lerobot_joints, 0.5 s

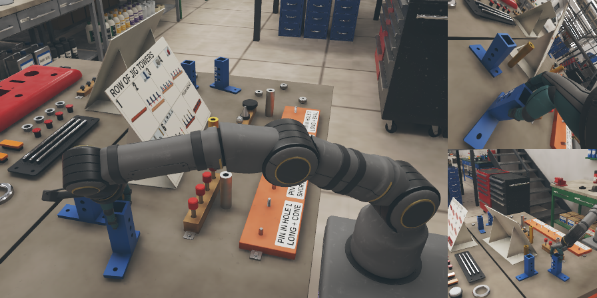R joints -27 54 -8 43 -29 92 104, 587 122 981, -1 0 -100, 17 -98 0, 34, tips 13 15 105, 18 61 105, 4 61 105. Torso joints 530. Base. Camera 220 637 1521, 23 -81 -54, -96 -27 0
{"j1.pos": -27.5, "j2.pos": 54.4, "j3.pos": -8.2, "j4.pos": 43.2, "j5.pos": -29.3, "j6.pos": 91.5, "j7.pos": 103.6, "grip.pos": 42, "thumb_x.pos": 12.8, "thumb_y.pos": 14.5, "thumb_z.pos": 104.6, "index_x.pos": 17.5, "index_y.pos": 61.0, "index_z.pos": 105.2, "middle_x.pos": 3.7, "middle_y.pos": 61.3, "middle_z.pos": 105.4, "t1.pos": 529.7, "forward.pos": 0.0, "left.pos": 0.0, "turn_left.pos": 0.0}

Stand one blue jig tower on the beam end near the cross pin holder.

{"j1.pos": -27.2, "j2.pos": 54.2, "j3.pos": -8.4, "j4.pos": 38.1, "j5.pos": -29.3, "j6.pos": 95.8, "j7.pos": 100.8, "grip.pos": 24, "thumb_x.pos": 14.9, "thumb_y.pos": 44.1, "thumb_z.pos": 95.3, "index_x.pos": 16.9, "index_y.pos": 41.2, "index_z.pos": 99.3, "middle_x.pos": 4.2, "middle_y.pos": 48.6, "middle_z.pos": 101.3, "t1.pos": 530.2, "forward.pos": 0.1, "left.pos": 0.1, "turn_left.pos": 0.0}
